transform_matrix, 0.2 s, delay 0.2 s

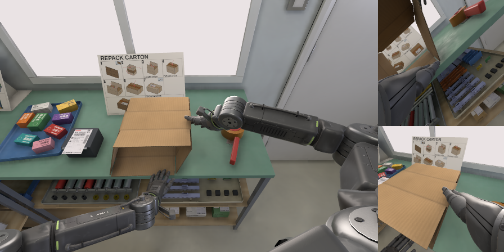R 512 -183 999, -4 62 -78, 93 -26 -25, 24, tips 46 87 62, 24 122 80, 2 126 88, -15 122 82, -34 103 71. L 433 -46 799, 10 -11 -99, -89 44 -14, 26, tips 47 -87 62, 22 -121 81, 4 -130 84, -15 -122 82, -33 -103 71. Base. Head -21 46. Camera 123 -30 1489, 64 -25 -72, -36 -93 0
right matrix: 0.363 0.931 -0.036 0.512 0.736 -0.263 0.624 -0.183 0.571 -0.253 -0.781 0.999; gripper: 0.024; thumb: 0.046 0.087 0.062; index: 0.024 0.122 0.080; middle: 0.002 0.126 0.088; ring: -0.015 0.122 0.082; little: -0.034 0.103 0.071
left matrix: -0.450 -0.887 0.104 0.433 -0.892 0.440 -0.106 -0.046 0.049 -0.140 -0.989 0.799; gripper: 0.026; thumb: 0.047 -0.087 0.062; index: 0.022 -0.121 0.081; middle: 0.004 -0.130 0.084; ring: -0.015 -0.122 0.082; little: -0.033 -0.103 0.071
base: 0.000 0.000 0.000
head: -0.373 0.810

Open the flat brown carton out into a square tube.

right matrix: -0.067 0.982 -0.176 0.519 0.919 0.129 0.373 -0.177 0.389 -0.137 -0.911 0.989; gripper: 0.025; thumb: 0.047 0.087 0.062; index: 0.021 0.120 0.082; middle: 0.008 0.130 0.084
left matrix: -0.450 -0.893 0.023 0.429 -0.891 0.447 -0.078 -0.044 0.059 -0.055 -0.997 0.784; gripper: 0.010; middle: 0.006 -0.101 0.106; ring: -0.015 -0.112 0.091; little: -0.034 -0.103 0.072
